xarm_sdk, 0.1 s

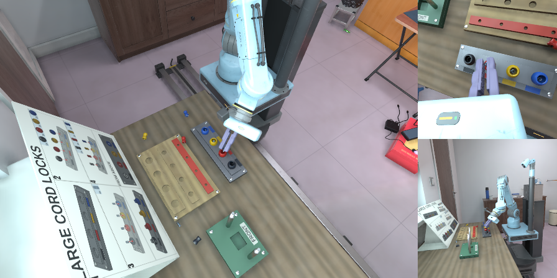R 416 393 60, 70 32 -63, 41 -91 -1, 5. Base. Camera 682 671 695, -32 -43 -85, -83 55 4
arm.set_servo_cartesian([415.6, 393.3, 59.8, -179.0, -50.6, 23.3])
arm.set_gripper_position(61)
base.move(0.0, 0.0, 0.0)

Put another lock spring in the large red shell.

arm.set_servo_cartesian([416.3, 392.1, 54.3, -179.0, -50.6, 23.2])
arm.set_gripper_position(27)
